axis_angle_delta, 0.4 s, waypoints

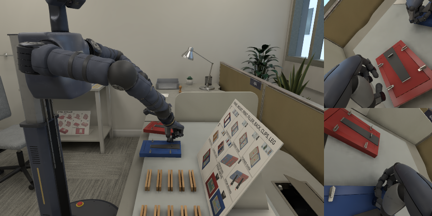R 527 52 48, 1 0 -100, 44 90 0, 0, tips 17 38 105, 19 52 107, 7 43 72, -10 40 64, -21 39 58. L 428 306 119, 0 0 -100, -98 20 0, 6, tips 18 -32 106, 18 -62 108, 6 -44 74, -10 -40 66, -22 -39 60. Base. Camera 600 -990 541, -11 95 -29, 99 11 -1

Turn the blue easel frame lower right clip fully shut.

right position: -0.4 -0.3 -0.9; rotation: -0.01 0.02 -1.00 24.9; thumb: 0.1 0.6 -0.2; index: 0.0 -0.5 -0.1; middle: 0.0 0.0 -0.2; ring: 0.0 0.1 -0.2; little: 0.0 0.0 0.0
left position: 0.1 0.0 -0.1; rotation: -0.15 0.99 -0.03 0.1; thumb: 0.0 0.0 0.0; index: 0.0 0.0 0.0; middle: 0.0 0.1 0.0; ring: 0.0 0.0 0.0; little: 0.1 0.0 0.0
base: 0.0 0.0 0.0
